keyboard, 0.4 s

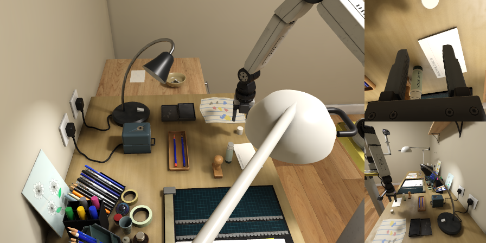R 222 686 870, -1 100 1, 99 1 -11, 38. Camera 789, 0 63 78, 100 -1 0

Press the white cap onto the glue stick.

> d10 f38 w16 k1 e3
